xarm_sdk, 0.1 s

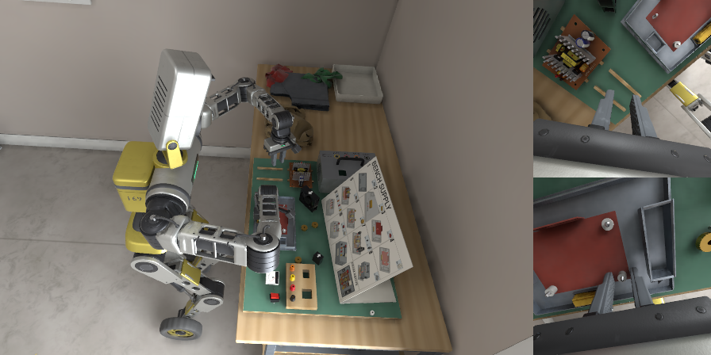R 347 -32 855, 0 0 -100, 0 -100 0, 25. L 383 212 964, 0 0 -100, -86 -50 0, 25. Base. Camera 315 -741 1988, 2 64 -76, 100 3 5
right.set_servo_cartesian([347.5, -32.0, 854.8, 180.0, -0.2, 0.1])
right.set_gripper_position(191)
left.set_servo_cartesian([382.9, 211.6, 964.3, 179.9, 0.0, -59.7])
left.set_gripper_position(194)
base.move(0.0, 0.0, 0.0)

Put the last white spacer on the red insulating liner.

right.set_servo_cartesian([347.5, -32.0, 871.0, 180.0, -0.3, 0.2])
left.set_servo_cartesian([382.7, 211.5, 964.5, 179.9, 0.0, -59.7])
